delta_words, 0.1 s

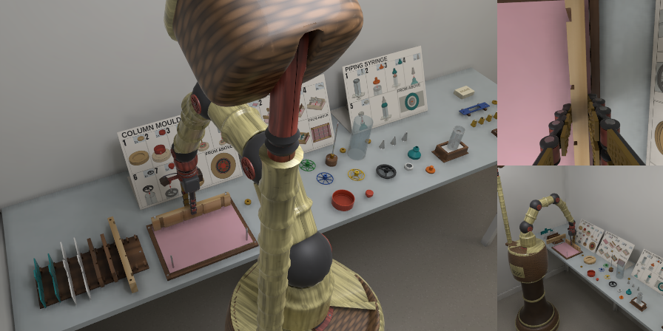R -197 1248 1082, 0 100 1, -42 -1 91, 19. Base. Camera 1317, 0 69 72, 100 0 0

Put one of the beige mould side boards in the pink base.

R down 1 near 1 tipaway 0 open 13 B500500500
